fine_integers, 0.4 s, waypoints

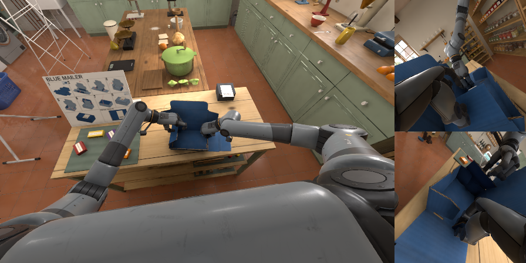R 491 -122 799, 13 -3 -99, 24 97 0, 0, tips 16 36 123, 24 48 124, 6 51 124, -13 53 120. L 503 35 891, -2 -37 -93, 2 93 -37, 27, tips 17 -16 108, 27 -76 109, 6 -44 75, -13 -41 67. Head -8 59. Camera 114 -9 1493, 51 -7 -85, -14 -99 0
49109,-12243,79932,3698,29891,-271,0,1611,3606,12297,2355,4785,12387,560,5057,12389,-1311,5281,11997,50335,3456,89135,-304,-30648,5917,2705,1749,-1622,10823,2662,-7593,10940,560,-4361,7488,-1313,-4055,6664,-1400,10268

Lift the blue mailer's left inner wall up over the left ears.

49054,-12536,78823,3743,29953,-379,0,2267,7389,10233,2169,2643,11198,560,3924,11744,-1329,4918,11849,50886,5378,89855,-299,-30734,5479,2681,1750,-1626,10722,2665,-7590,10944,560,-4355,7490,-1317,-4072,6655,-1400,10267
